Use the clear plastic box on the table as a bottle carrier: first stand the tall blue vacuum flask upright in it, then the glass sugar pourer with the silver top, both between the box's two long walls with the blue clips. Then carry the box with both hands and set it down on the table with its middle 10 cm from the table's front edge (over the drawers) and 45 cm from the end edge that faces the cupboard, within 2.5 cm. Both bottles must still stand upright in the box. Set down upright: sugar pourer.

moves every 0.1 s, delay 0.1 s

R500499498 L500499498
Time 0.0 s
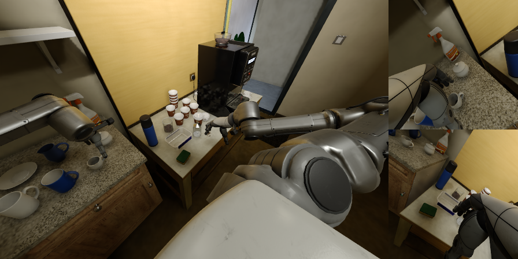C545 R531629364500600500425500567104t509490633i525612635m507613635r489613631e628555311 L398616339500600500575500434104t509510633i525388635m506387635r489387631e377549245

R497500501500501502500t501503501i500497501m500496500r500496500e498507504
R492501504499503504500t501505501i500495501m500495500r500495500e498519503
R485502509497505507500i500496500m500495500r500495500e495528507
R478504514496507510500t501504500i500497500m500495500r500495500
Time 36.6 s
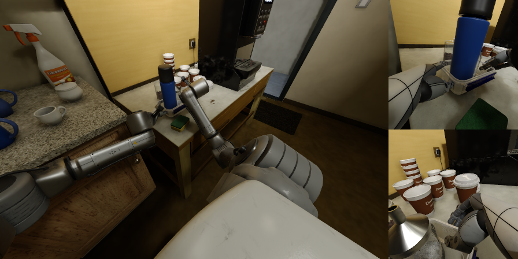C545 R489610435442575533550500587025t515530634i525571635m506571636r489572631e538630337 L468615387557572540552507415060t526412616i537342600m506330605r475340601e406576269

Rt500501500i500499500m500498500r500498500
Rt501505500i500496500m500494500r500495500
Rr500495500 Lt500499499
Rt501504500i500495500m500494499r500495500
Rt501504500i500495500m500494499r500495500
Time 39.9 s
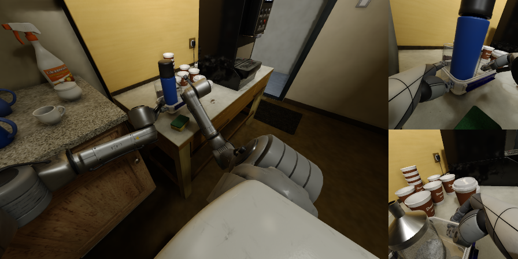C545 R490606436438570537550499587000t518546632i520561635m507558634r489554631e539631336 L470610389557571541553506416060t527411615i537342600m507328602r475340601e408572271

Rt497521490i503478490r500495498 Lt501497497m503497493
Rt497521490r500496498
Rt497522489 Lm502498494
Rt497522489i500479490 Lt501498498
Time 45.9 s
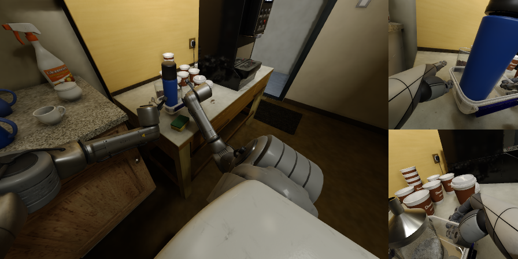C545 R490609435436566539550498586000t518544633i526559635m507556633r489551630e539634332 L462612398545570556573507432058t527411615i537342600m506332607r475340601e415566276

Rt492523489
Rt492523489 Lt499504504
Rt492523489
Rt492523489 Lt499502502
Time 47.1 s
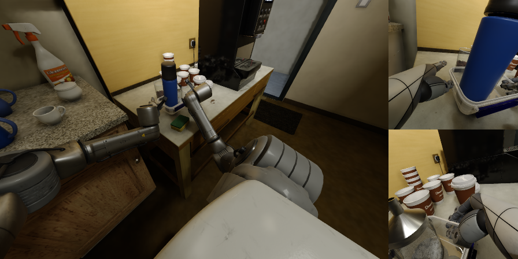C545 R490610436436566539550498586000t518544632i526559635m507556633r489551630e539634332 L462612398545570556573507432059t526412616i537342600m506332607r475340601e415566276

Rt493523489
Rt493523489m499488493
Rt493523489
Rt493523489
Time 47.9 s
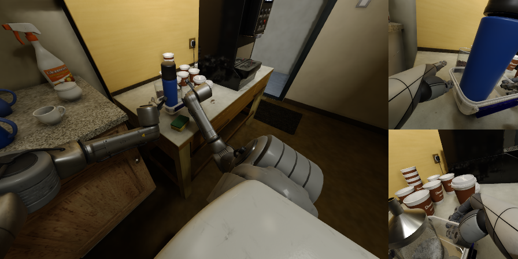C545 R490610436436566539550498586000t518544633i526559635m507555633r489551630e539634332 L462612398545570556573507432059t526412616i537342600m506332607r475340601e415566276

Rt493523489
Rt493523489
Rt493523489
Rt493523489
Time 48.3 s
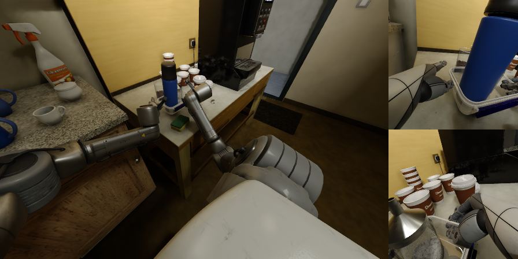C545 R490610436436566539550498586000t518544633i527559635m508556633r489551630e539634332 L462612398545570556573507432059t526412616i537342600m506332607r475340601e415566276

Rt493523489 Lt499504502
Rt493523489
Rt493523489
Rt493523489 Lt499502502
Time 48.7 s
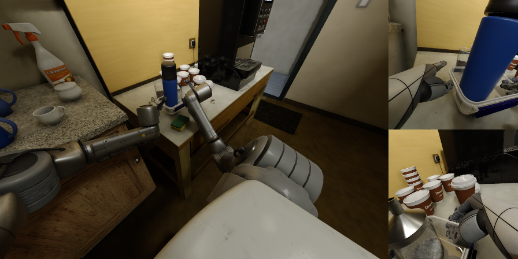C545 R490610436436566539550498587000t518544632i526559635m508555633r489551630e539634332 L462612398545570556573507432059t526412616i537342600m506332607r475340601e415566276

Rt494523489 Lt499502502
Rt494523489
Rt494523489m498489493
Rt494523489
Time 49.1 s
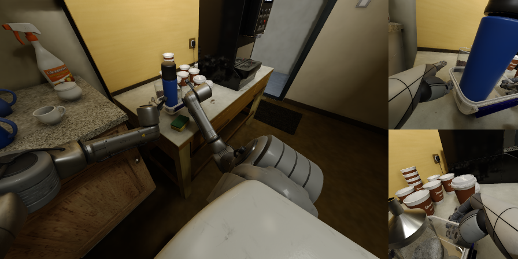C545 R490610435436566539550498587000t518544632i527559635m508555633r489551630e539634332 L462612398545570556573507432059t526412616i537342600m506332607r475340601e415566276

Rt494523489 Lt499502502
Rt494523490r500496498
Rt494523490
Rt494523490
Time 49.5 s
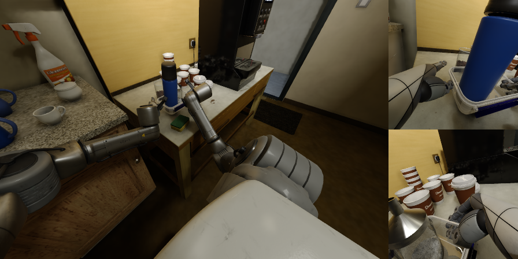C545 R490610436436566539550498586000t518544633i527559635m509556633r489551630e539634332 L462612398545570556573507432059t526412615i537342600m506331607r475340601e415566276

Rt494523489 Lt499503503
Rt494523489
Rt494523489m496488493
Rt494523490
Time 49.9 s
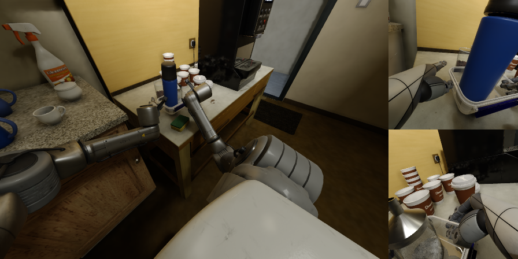C545 R490610436436566539550498586000t518544633i527559635m509556633r489551630e539634332 L462612398545570556573507432059t526411616i537342600m506331607r475340601e415566276

Rt494523490
Rt494523490m501488493
Rt494523489m501488492
Rt494523489r500496498
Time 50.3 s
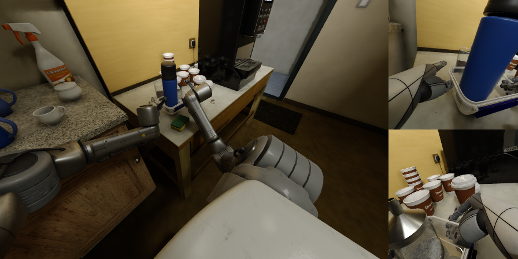C545 R490610435436566538550498587000t518544633i527559635m503554632r489551630e539634332 L462612398545570556573507432059t526412616i537342600m506331607r475340601e415566276

Rt494524489i495482492
Rt494524489i495483492m497489494
Rt494524489 L506498500t499504503
Rt494524489
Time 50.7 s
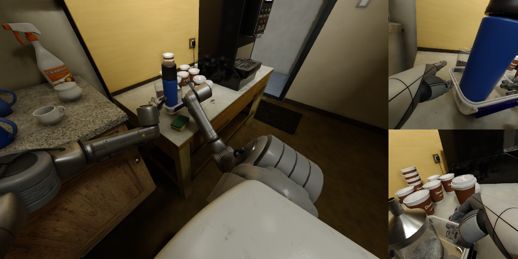C545 R490610436436566539550498587000t518543633i525559635m508556632r489551630e539634332 L462612398545570556573507432058t526411616i537342600m506331607r475340601e415566276

Rt494523490i497482492m499488493
Rt494523490
Rt494523489
Rt494524489m496488493r500496498 Lt499505504
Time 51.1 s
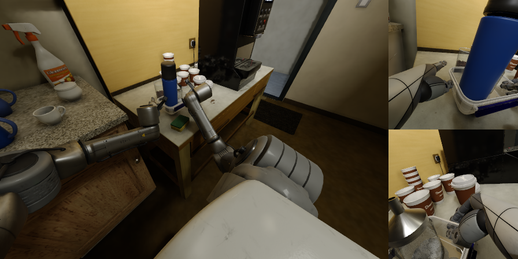C545 R490610435436567539550498587000t517543633i523559635m509556633r489550629e540634332 L462612399545570556573507432058t527411615i537342600m506331607r475340601e415566276

Rt494524489
Rt494524489i499482492
Rt494523489i499481491m500488493 Lt499505504
Rt494523489
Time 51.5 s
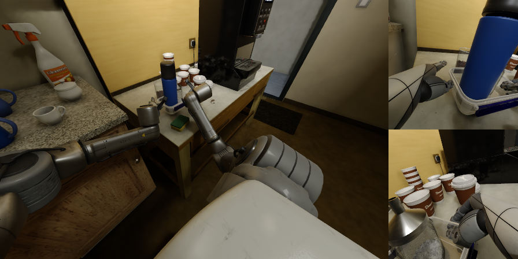C545 R490610435436567538550498587000t518544633i522559635m505555632r489550629e540634332 L462612399545570556573507432058t526411616i537342600m506331607r475340601e416566276

Rt493523489
Rt493524489
Rt493524489
Rt493524489 Lt499506504
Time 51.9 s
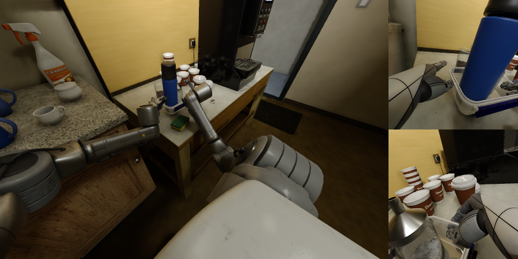C545 R490610435436567539550498587000t518544633i521558634m508555633r489550629e540634332 L462612399545570556573507432058t526411616i537342600m506331607r475340601e415566276

Rt493524489
Rt493524489
Rt493524489
Rt493524489
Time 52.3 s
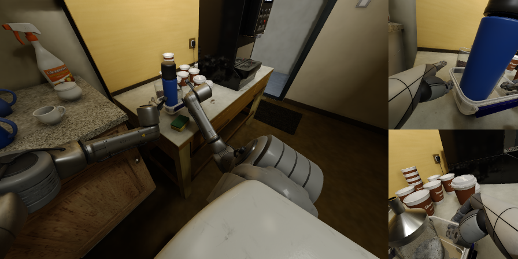C545 R490610435436567539550498587000t518544633i521558634m508555633r489550629e540634332 L462612399545570556573507432059t526412616i537342600m506331607r475340601e415566276

Rt493524489
Rt493524489
R496493496t493524489 L507495499
R496488496499499500500t493524489 L507490499e505488505
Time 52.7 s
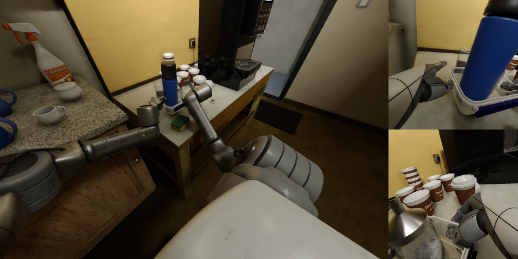C545 R490610435436567539550498587000t518544633i521558634m508555633r489550629e540634332 L462612399545570556573507432059t526412616i537342600m506331607r475340601e415566276

R497483496499499499500t493524489e499491512 L508485499e505478505
R499479496499500499500t493524489e500490514 L509481499e504478505
R505479493498500499500t493524489m498487492 L514481497500505500500e504483504
R512481489499501499500t493524489r500495497 L520483494501507500500
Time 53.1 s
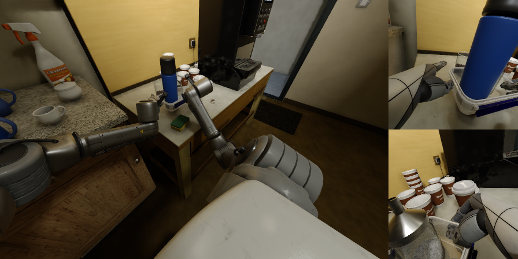C545 R492603435437568538550498587000t518544633i521558634m508555633r489551629e540631336 L463605398545570556573507432059t526412615i537342600m506331607r475340601e415559276

R520487486499502500500t493524489 L527488492502508500500
R526494484499502500500t493524489i501481491m502489494 L532495490502509500500t499505505
R529497484499503500500t492524489r501497498 L534499489502510499500t499505505
R529497484500503500500t492524489i499483493 L534499490502510499500e507504503
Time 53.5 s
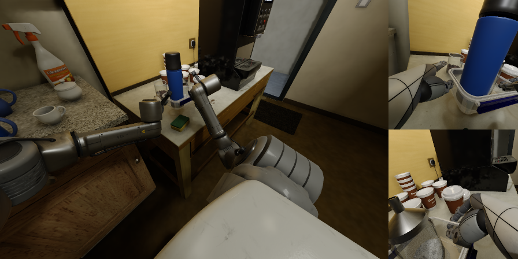C545 R503600431440570539553498585000t518544633i527559635m503554632r488550629e545630336 L472602395550568554567509426059t526412616i537342600m506331607r475340601e414557276

R527498483500503500500t503529486m502495499r501500500 L534498492502511499500t499505504
R529500484500504500500t503530486r500499500 L535499494502512499500t499504503
R530500486500506500500t503528486i494481491e516505489 L533500497501513499500t499504503
R530500488500507500500t503526487m500490496r500495498 L531500501501515499500
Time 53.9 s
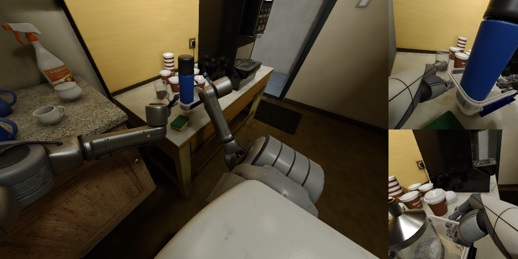C545 R517600426442569544560499580000t518546632i527561636m506557634r489554631e552633331 L484603392558565549558509419061t526414618i537342600m506331607r475340601e416560277

R529502491500508500500t502525487m500490495 L530501504502515499500
R527504493500508499500t503526486m500491496r500496498 L528504506502515499500
R520508495500506499500t503527486 L524508506501512499500
R512513497500503500500t503527486 L519512504501508499500
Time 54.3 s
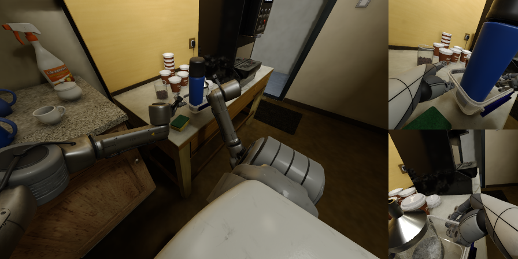C545 R531602424449569551569498572000t518546632i528561636m506557634r489555631e557635326 L494605394567563538542510410063t525416619i537342600m506331607r475340601e421563279

R505514498t503526486 L514513502501505500500t500501500
R500512498500500500500t503526486 L511512501501504500500t500500499
R498511497t503526486 L510511499t501498498
R497509497t503526486 L508510498t501498498e511507502
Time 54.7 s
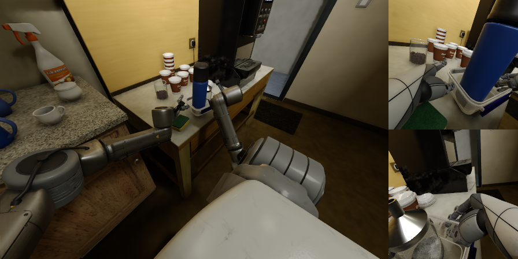C545 R535608424450569552571499570000t518546632i528561636m506558635r489555631e558638321 L497611395569563536539510408063t526415618i537342600m506331607r475340601e425569279

R496507497t503526486i493480491 L507508498
R496506497t503526486 L507507498
Rt503526486 Lt500499500
R497500498t503526487r500498499 L506500498t500499500
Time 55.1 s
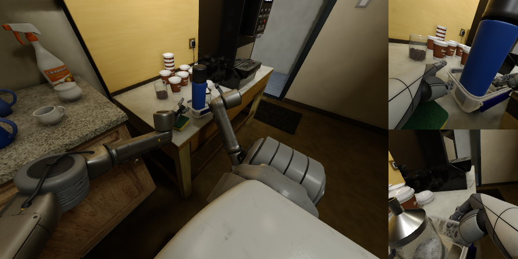C545 R535612424450569552571498570000t518546632i524562636m506557634r489554630e558639318 L498615395569562536539510408059t527411615i537342600m506331607r475340601e427573279

Rt502526487i497479491
Rt502526487 Lt500502502
Rt502526486
Rt502526486i500479491 Lt499504503
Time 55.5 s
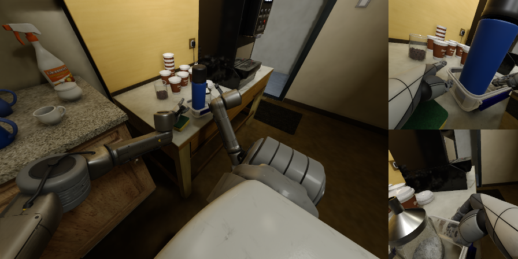C545 R535612424450570552571498570000t518546632i521561635m506557634r489554630e558639318 L498615395569562536539510408057t527409614i537342600m506331607r475340601e427573279

Rt502526486m500491496
R499499501500499501500t501526487 L504498497t499505503
R501499505500498501500t501526486i503479490 L503497496t499505504
R505499509500497501500t501526486r500499500e509495505 L501497496
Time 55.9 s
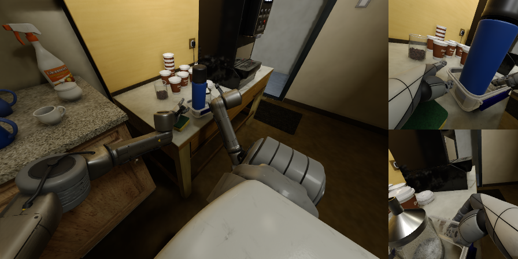C545 R535612425449569551570498571000t518546633i518559635m506557634r489554630e559639319 L498615395570562536538510408059t527411615i537342600m506331607r475340601e427573279

R510499512500496501500t501527485i502481491 L498498496
R514498516500496500500t501528485i500484493m500494497 L496498496t500498499
R515498519501496500500t501529485 L496497495
R516497521501495500500t500528486i499485494 L497492496t501498498
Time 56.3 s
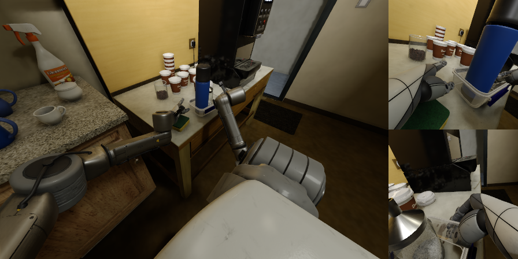C545 R539612431446570548566499575000t518545632i524559635m506556634r489554630e563636322 L497615394570563535537510408061t526414618i537342600m506331607r475340601e425573279

R517497521501495500500t500528486i498486494m500493497 L497484496
R518497521501496500500t500528485i498486494r500498499 L495476491
R518496520501496500500t500528486 L492470484
R517496520501496500500t500528486 L488472477e473474492
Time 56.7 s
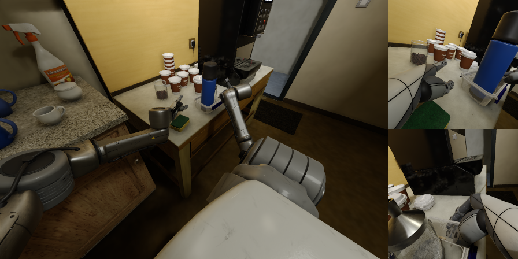C545 R546612441443569544560499580000t518545632i524559635m507556634r489554631e568631326 L495607391570563535537510408059t526412616i537342600m506331607r475340601e421568278

R517497520501497500500t500528486 L486477471e470478489
R517497520501497500500t500528485 L488484474e476486490
R516496519501497500500t500528485 L492489482
R514497517t500528485 L496494490
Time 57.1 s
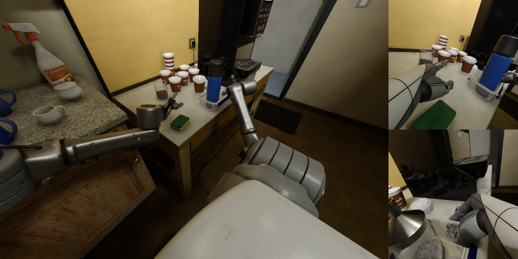C545 R553612450440569540555499583000t518545632i525559635m507556634r489554631e573625332 L490598381569563536538511408059t526412616i537342600m506331607r475340601e408559273

R512497513500499500500t500528485 L499497495
R509496510t500528485
R507496507501499500500t500528485
R504497503t500528485
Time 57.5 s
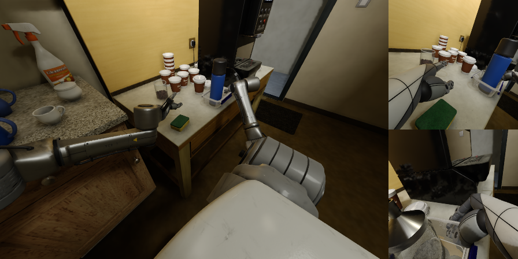C545 R557612456440570539553499585000t518545632i525559635m507557634r489554631e575620336 L489597379570563535537510408059t526412616i537342600m506331607r475340601e406557272

Rt499528485
Rt499528485r500498500
Rt499528485
Rt499528485
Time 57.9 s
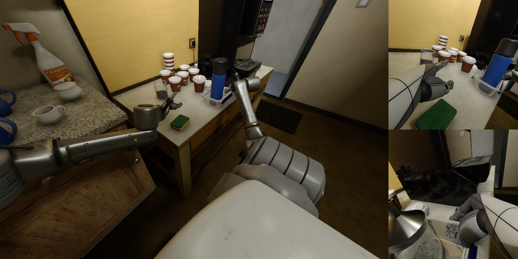C545 R558611457440570539553499585000t518545632i525559635m507556634r489554631e575619337 L489597379570563535537510408059t526412616i537342600m506331607r475340601e406557272

R500498499t499525488i498488495m499493497
R500499499t499511496i499495498m500497499r500499499
R500500498t500499500i500501500m501500500r500501500
R500500498m500501500
Rr500501500
